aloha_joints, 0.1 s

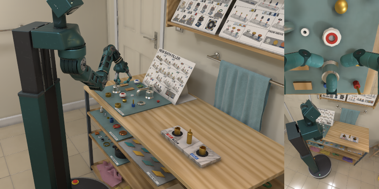R joints -88 46 83 -41 -110 -127, 165 511 104, 0 -1 -100, -97 -23 0, 31, tips 0 -23 136, 21 12 136, -21 12 136. Torso joints 558. Base. Camera 712 -1275 899, -20 88 -42, 97 22 1
[-1.537, 0.800, 1.442, -0.723, -1.929, -2.211, 0.21, 0.000, -0.023, 0.136, 0.021, 0.012, 0.136, -0.021, 0.012, 0.136, 0.558, 0.000, 0.000, 0.000]

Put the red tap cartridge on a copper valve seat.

[-1.647, 0.844, 1.332, -0.738, -1.912, -2.113, 0.21, 0.000, -0.023, 0.136, 0.021, 0.012, 0.136, -0.021, 0.012, 0.136, 0.558, 0.000, 0.000, 0.000]
